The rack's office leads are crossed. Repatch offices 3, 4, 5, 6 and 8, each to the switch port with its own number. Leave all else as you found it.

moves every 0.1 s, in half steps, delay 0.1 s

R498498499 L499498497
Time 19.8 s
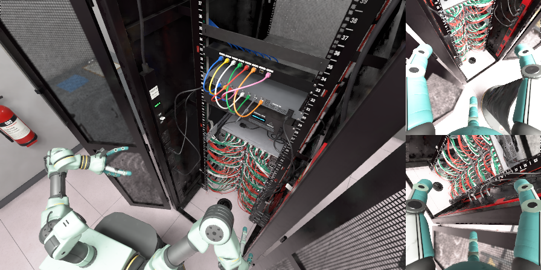C551 R533747297522550584595470493142t500418647i571541647m429541647e507666294 L402709373576560526556461427142t500582647i571459647m429459647e311717387

R499494497 L498494499
R499486497e500492506 L498486499e500492500
R499474497e500480504 L498474499e500480500
R498462499e500464504 L499462497e500466500
R498450499e500454504 L497450497e500454500
R498438499e495444507 L497438497e500444500
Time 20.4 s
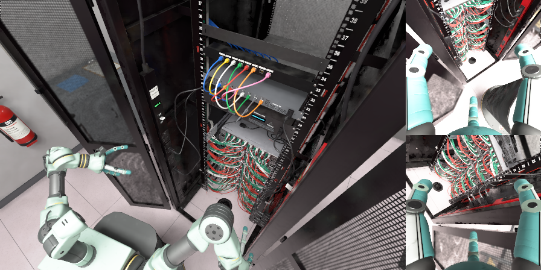C551 R533744297522550584595470493142t500418647i571541647m429541647e507664294 L402706373576560526556461427142t500582647i571459647m429459647e311714387

R499428497e491438507 L497430497e502438501
R499430497e493440508 L499432497e502438501
R498436499e495442507 L499438497e502442501
R498440499e500446506 L498440499e500446500
R498440499e500446504 L498440499e500446500
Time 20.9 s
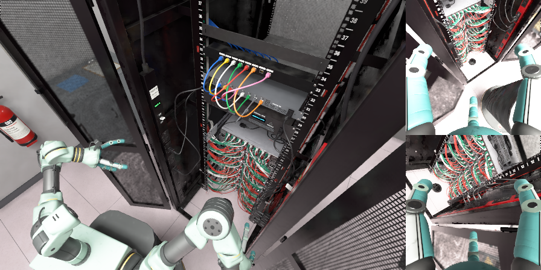C551 R533731297522550584595470493142t500418647i571541647m429541647e506652294 L402694373576560526556461427142t500582647i571459647m429459647e311702387

R497440497e500444504 L498438499e500444500
R497442497e500446504 L499442497e500446500
R497444497e502448505 L499444497e500448500
R499442497e500448504 L499444497e500448500
R499444497e502448505 L499444497e500448500
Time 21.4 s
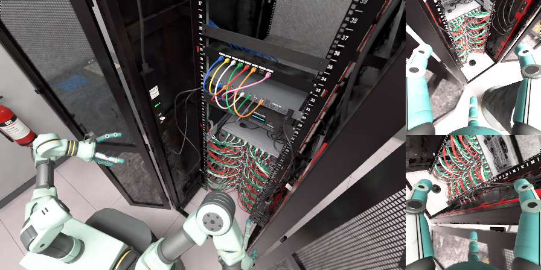C551 R533720297522550584595470493142t500418647i571541647m429541647e506641294 L402683373576560526556461427142t500582647i571459647m429459647e311691387

R498442499e500446504 L498442499e500448500
R498442499e500446504 L497442497e500446500
R498440499e500446506 L497442497e500446500
R499438497e500444506 L497440497e500446500
R499440497e500444506 L498440499e500446500
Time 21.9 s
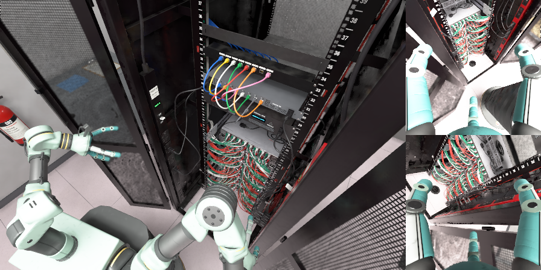C551 R533709297522550584595470493142t500418647i571541647m429541647e506629294 L402672373576560526556461427142t500582647i571459647m429459647e311680387

R499440497e500444506 L498440499e500446500
R499440497e500444506 L498440499e500446500
R498442499e502446505 L499442497e500446500
R496448499e507450503 L497448497e497452501
R496460499e509460504 L497460497e497462501
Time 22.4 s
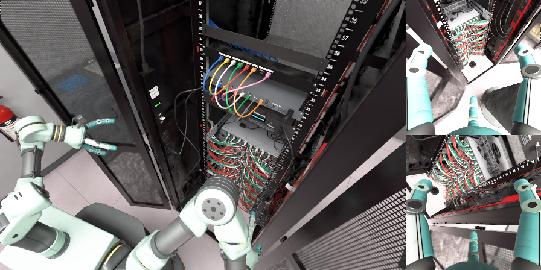C551 R533698297522550584595470493142t500418647i571541647m429541647e506618294 L402660373576560526556461427142t500582647i571459647m429459647e311668387

R497474497e507474503 L497474497
hold
hold
hold
L498496499
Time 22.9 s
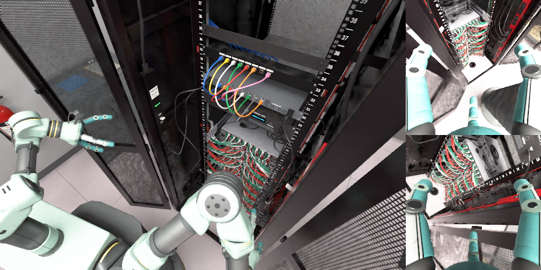C551 R533693297522550584595470493142t500418647i571541647m429541647e507613293 L402656373576560526556461427142t500582647i571459647m429459647e311663387

B498497494
B492491479
B484484462
B480480452
B480481453
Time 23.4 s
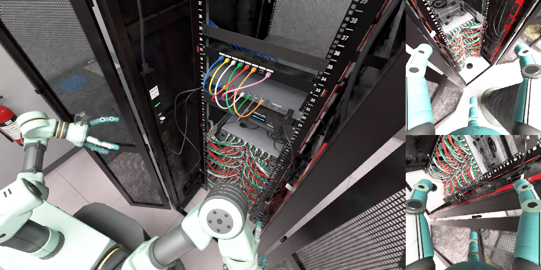C551 R535692283529550582594469486142t500418647i571541647m429541647e510612282 L410656369578559520550460423142t500582647i571459647m429459647e319663388

B486485466
B493493484
L487502521
hold
hold
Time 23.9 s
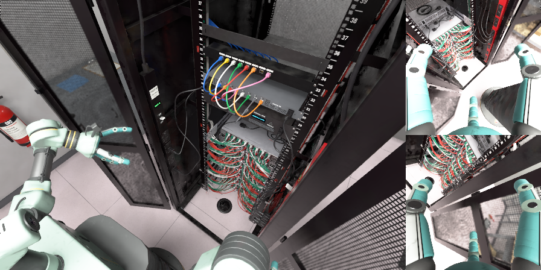C551 R539693262535550580593470478142t500418647i571541647m429541647e513612264 L422655357579560514544462419142t500582647i571459647m429459647e333664386

hold
hold
hold
hold
hold
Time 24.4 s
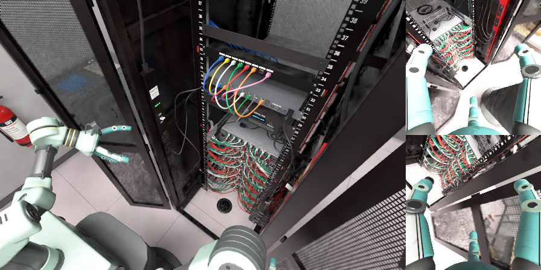C551 R539693262535550579593470478142t500418647i571541647m429541647e513612263 L422655357579560514544462419142t500582647i571459647m429459647e334663387

hold
hold
hold
hold
R499500491498500499500t500501500i499500500m501500500 Lt500499500i499500500m501500500
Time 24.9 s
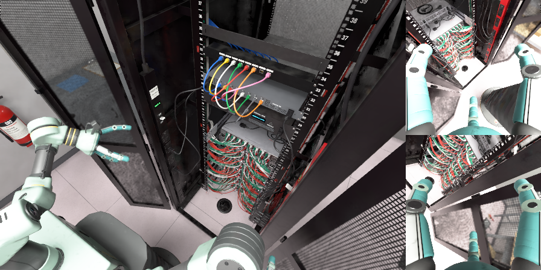C551 R539693263535550579593470478142t500418647i571541647m429541647e513613263 L422656359579560514544461419142t500582647i571459647m429459647e334663386

R497506475481498499500t500509500i492496500m508496500 Lt500491500i492505500m508505500
R494512457464494498500t500512500i490494500m510494500 L498500499t500488500i490506500m510506500
R490514440447490498500t500511500i491494500m509494500 L497504503497504501500t500489500i490506500m510506500
R486512432440490500500t500508499i491495499m509495499 L494512504493508501500t500492500i491505500m509505500
R484506427435488500500t500506500i491495500m509495500 L492516503490512503500t500494500i490506500m510506500
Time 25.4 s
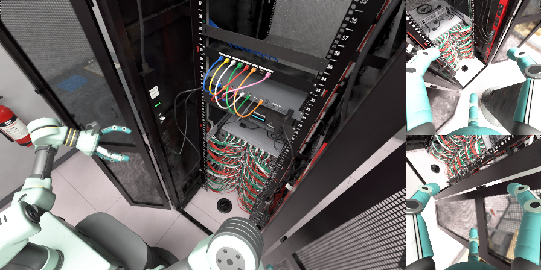C551 R538695256533564570593466487122t500431647i560535647m440535647e513614268 L422656358579560513543461419122t500569647i560465647m440465647e334663386

R483498424431486500500t500505500i491495500m509495500 L490522503488514504500t500495500i490506500m510506500
R480490421428484503500t500506500i490494500m510494500 L489526500485516505500t500495500i490505500m510505500
R476482419422484505500t500507500i490494500m510494500 L490528498483518504500t500493500i490506500m510506500
R474472420419482508500t500508500i490494500m510494500 L490530498481520503500t500492500i490506500m510506500
R468462425413480512500t500508500i490494500m510494500e473570605 L491532496480522503500t500492500i490506500m510506500
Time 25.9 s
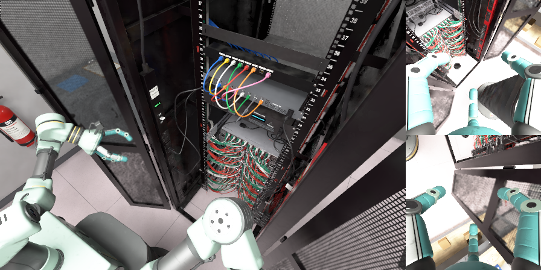C551 R535696240527590535593467513093t500441647i545526647m455526647e511621283 L420661358578563499536454419093t500560647i545474647m455474647e331670386

R464448429410478515500t500508500i490494500m510494500 L491532494477522499500t500491500i490506500m510506500
R459438436406478520500t500508500i490494500m510494500 L490534492473524498500t500491500i490506500m510506500
R453426445402478523500t500508500i489494500m511494500 L492534488468526494500t500492500i489506500m511506500
R450416454401480527500t500511500i489494500m511494500 L491534485464526492500t500489500i489506500m511506500
R444408467399482532500t500512500i489494500m511494500 L495534481460526488500t500488500i489506500m511506500
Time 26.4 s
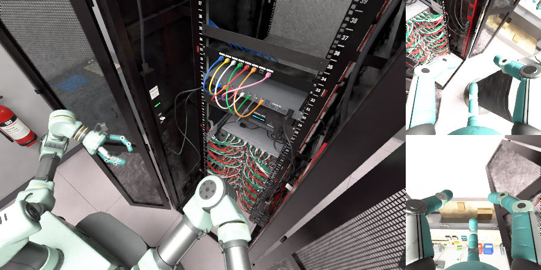C551 R527685226514596478592496540062t500453647i530518647m469518647e505636303 L419668357577560476522440423061t500546647i530483647m470483647e329682385

R439402480399484537500t500512500i489494500m511494500 L496532479454526486500t500488500i490506500m510506500
R436398494399486541500t500512500i495497500m505497500e441654577 L499528476448524484500t500487500i495503500m505503500
R432396503402490545500t500513500i496497500m505497500e437652565 L501524477443522481500t500487499i496503499m504503499
R429392515403494549500t500512500 L503518475435518478500t500495499i497502499m503502499
R426390522404498552500t500508497i487493495m513493495 L506514479430514476500t500492497i487508494m513508494
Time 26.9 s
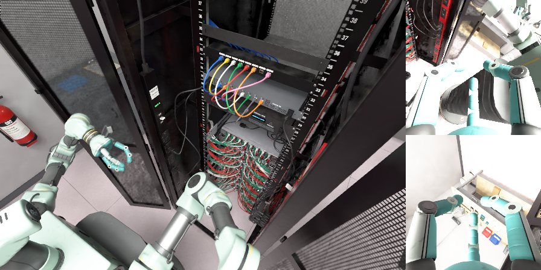C551 R514665221498562422582546535032t500473647i520511647m481511647e495663320 L419674352575538447504417445032t500526647i520489647m480489647e328701381

R426388533405502554500t500503500i499500500m501499500 L510508485424510476500t500497500i499500500m501500500e533632440
R428388540408508558500t500501500i501501500m498501500 L516502493419506476500t500497501e541634430
R434384551410514558500 L521498502414502478500t500498502
R440382562411518561500 L527494513409498479500t500493497i492505496m508505496
R449382574413522562500 L533494526404494481500t500499500i501499501m499499501
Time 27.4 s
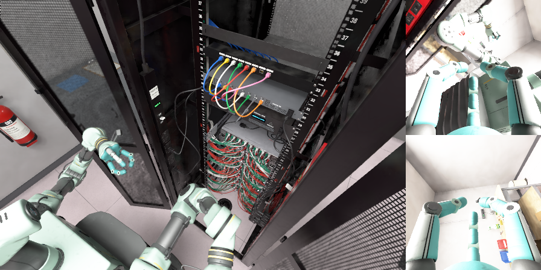C551 R500641229483500401556582490025t500479646i517510646m482510646e486692324 L421674351575493434487401495025t500522647i517490646m483490646e334726369

R459382587414526563500 L536494538401492484500i502499501m498499501
R470384602416530563500 L541496553398492487500
R481388617416534563500 L547498566397490489500
R493396635416538563500 L553502577397490489500
R502406652415542561500 L559506584399490489500
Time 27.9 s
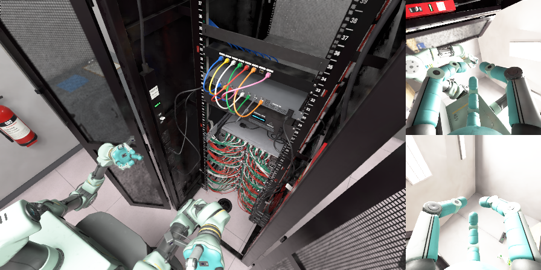C551 R492617249481439423514576436026t500479646i518511646m482511646e483713317 L429672361575447459476422557025t500521647i517490646m483490646e345747351

R510422668414546558500 L564512588400490490500
R517438682414548554500 L569514590404490492500
R521460694413550549500 L572518589409488491500e573520454
R524482704413552545500 L573516587415488492500e564508474
R521508709412554538500 L574516584424486491500e552494499
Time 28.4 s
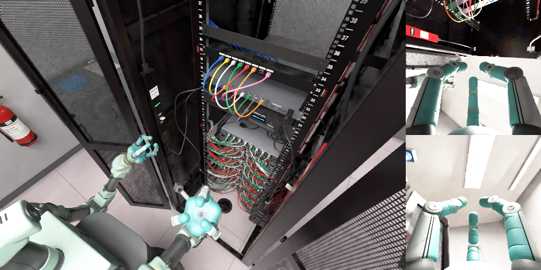C551 R495602285496404474468526409026t500479646i518511646m482511646e486726307 L442674380572431506467474591025t500521647i517490647m482490647e358756337

R521530711412554531500 L574512579430486491500
R516556707412554525500 L569506571438484492500
R513578699413554519500e550518434 L563504564447482494500e507452585
R506598688414554511500 L555498557455480495500
R503612674416550505500 L551496551461478495500
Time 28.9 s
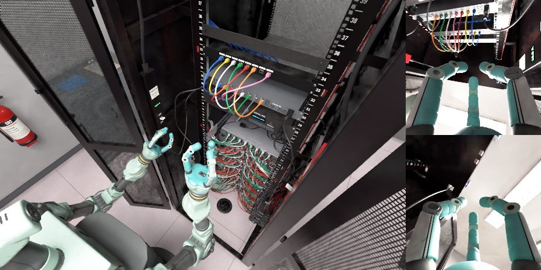C551 R500611327516406529437467429026t500479646i518511646m482511646e493733294 L456676396566438542458517589025t500521647i518490647m482490647e365752342

R501624653420548500500 L546490542467478495500
R497632635424544495500 L542486534471480497500
R494636616428542491500 L534480527477480497500
R491638602432538488500 L527476524482480497500
R491636587434536486500e505512476 L521474522486480497500
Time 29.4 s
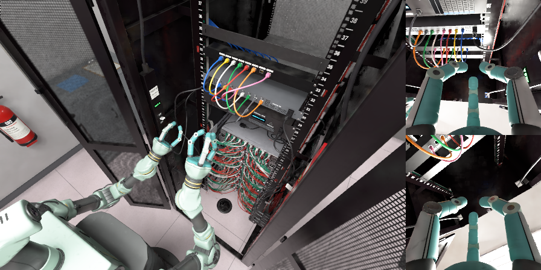C551 R501637357531431565421443477026t500479646i518511646m482511646e498736286 L465675405556447563448536577025t500521647i518490647m482490647e375746349

R490636574437532485500 L517472517489480496500
R489634560440530482500 L514470514491480496500
R490626548445528482500 L509470510493482495500
R492592531460520486500 L506476507495486496500
R494552515 L501484503
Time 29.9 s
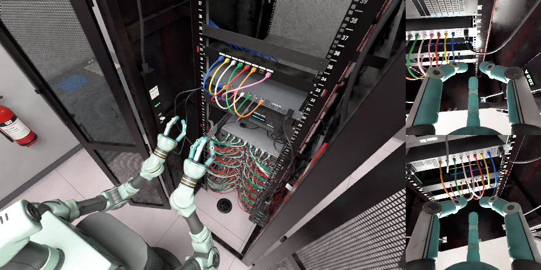C551 R499664371541457580415451517026t500479646i518511646m482511646e497739281 L468670409546450573439542567025t500521647i518490647m482490647e388743346

hold
hold
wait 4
R496494499 L495496496
R494492498 L493494495
hold
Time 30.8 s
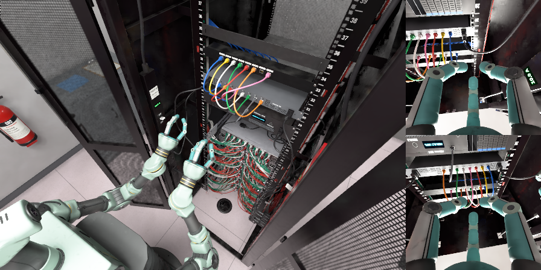C551 R499669373543461582414454523026t500479646i518511646m482511646e496741280 L468669409544450575438543565025t500521647i518490647m482490647e391742345

hold
L496496499
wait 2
B502499498
B510493492
B522485482
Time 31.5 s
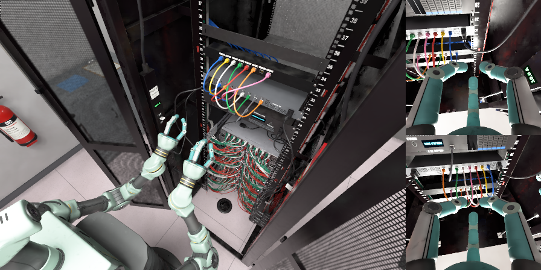C551 R499668373543461581414454523026t500479646i518511646m482511646e497741281 L468668409544450575438543565025t500521647i518490647m482490647e391742345

B533478473
B537475469
B535476471
B526482479
B513491489
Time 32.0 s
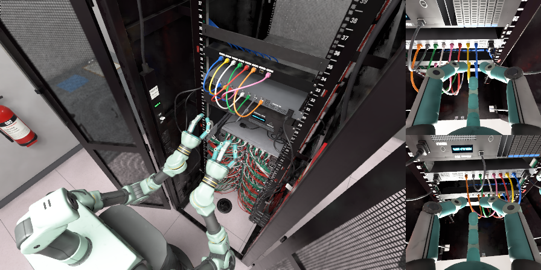C551 R528670372550462577417453531026t500479646i518511646m482511646e515740279 L500670411551451571444543570025t500521647i518490647m482490647e416742353

R470484488
hold
hold
hold
hold
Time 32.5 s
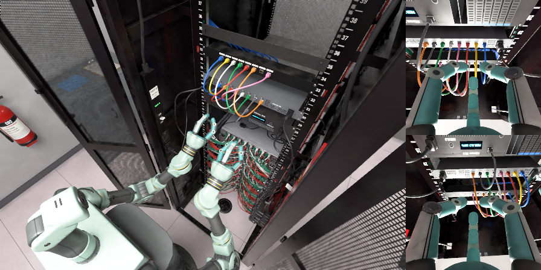C551 R529667369551460576417454532026t500479646i518511646m482511646e518741279 L502668408551450569446544572025t500521647i518490647m482490647e420742354

hold
hold
hold
hold
hold
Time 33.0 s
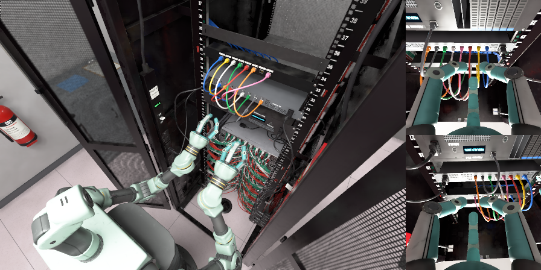C551 R532668370552461576417454532026t500479646i518511646m482511646e519741279 L505669409552450570445543572025t500521647i518490647m482490647e421742354

hold
hold
hold
L515488521503498499500
L531478545506494496500
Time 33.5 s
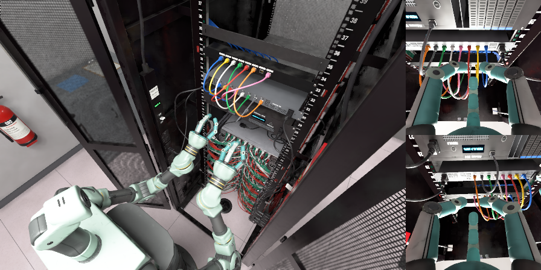C551 R531668370551461576417454532026t500479646i518511646m482511646e519741279 L505669409552450570445543572025t500521647i518490647m482490647e421742354

L551466570509492495500
L564462582509490493500e568426529
L566464583509490493500
L559468573509492495500
L538476550506494496500
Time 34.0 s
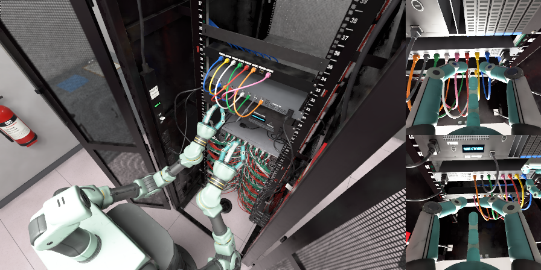C551 R531668370551461576417454532026t500479646i518511646m482511646e519740279 L514663422546445570443542571025t500521647i518490647m482490647e431732358

hold
L503490508
hold
hold
hold
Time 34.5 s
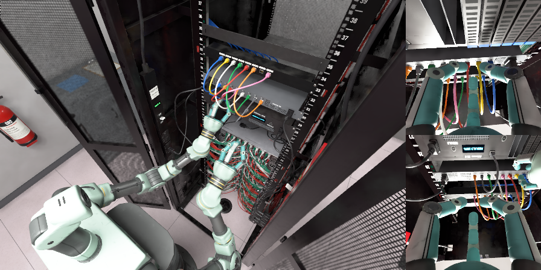C551 R531668370551461576417454532026t500479646i518511646m482511646e519741278 L519661428543442569442541570025t500521647i518490647m482490647e435725362

L496476499497500503500
L496452499493500506500
L494434498489498506500
L497432497484500509500
L509442495477502514500
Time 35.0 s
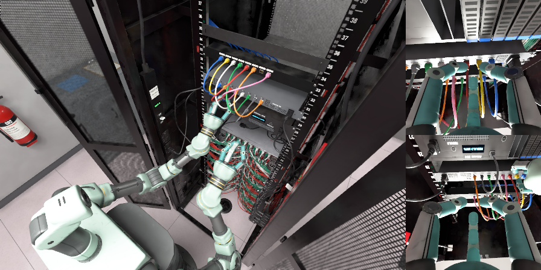C551 R531668370551461576417454532026t500479646i518511646m482511646e519741278 L519656428544445571441542569025t500521647i518490647m482490647e437723361

L521458496468506520500
L530474501467508523500m499499500
L529488507467508523500
L523494513467510523500
L517496517467510523500
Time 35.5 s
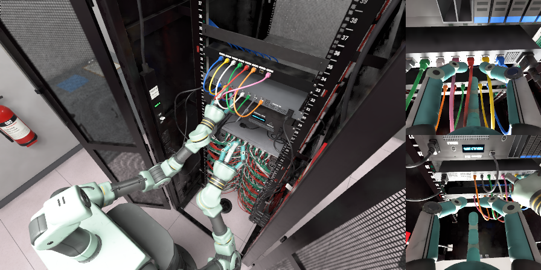C551 R531668370551461576417454532026t500479646i518511646m482511646e519741278 L523649429551465578438547562025t500521647i518490647m482490647e443715361

L513494516464510526500
L511492515463506528500e521426522
L508486507467504523500e517428522
L503484503476500516500e511440520
L499488502485500509500
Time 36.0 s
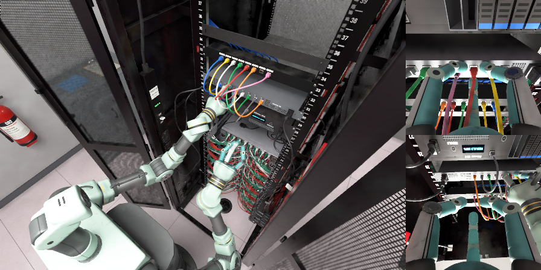C551 R531668370551461576417454532026t500479646i518511646m482511646e519741279 L527649432559492580433550555026t500521647i518490647m482489647e447704365

hold
L498494499497500503500i500499500
hold
Li500498500
L498494499
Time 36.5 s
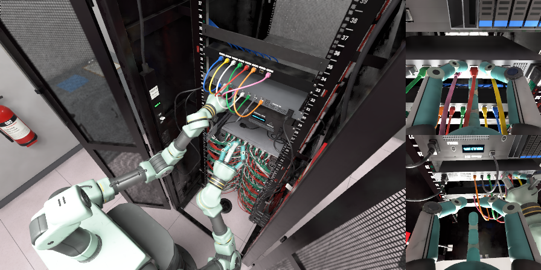C551 R531668370551461576417454532026t500479646i518511646m482511646e519741279 L527648433560500580431550552026t500521647i518491647m482489647e447699366

Lm500501500
L498492499
Li499498500
hold
Lt500496500i496500500m504502500
Lt500495500i495501500
Lt500495500m504502500
Lt500495500i494501500m505502500
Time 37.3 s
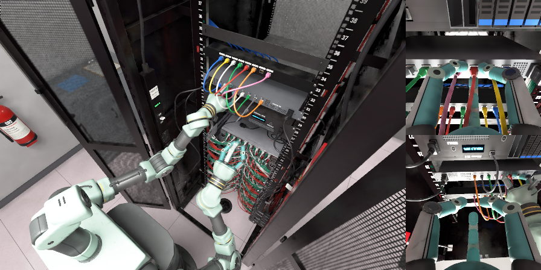C551 R531668370551461576417454532026t500479646i518511646m482511646e519741279 L527648433560500580431550552020t500517647i518492647m484491647e447699366

Lt500495500i494501500m504502500
Lt500500499i494501500m505502500
Li498499500m505503500
L499494497t500501499m505503500
Lt500492497i490504495m507504495
Lt500482492i477511486m519511486
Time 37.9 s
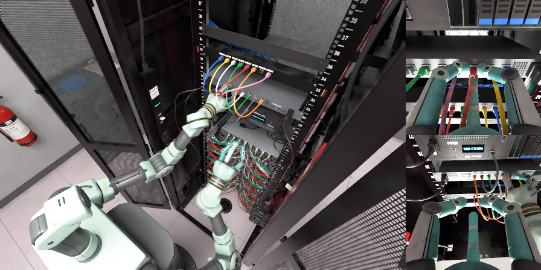C551 R531668370551461576417454532026t500479646i518511646m482511646e519741279 L527648433560500580431550552013t500516646i515494648m490494648e448699366

Lt500474485i466517474m530517474
Lm529516475
L497496497t500474483i465518470m530518472
L495494491m530518473
L493492486
L490490481
L486490477
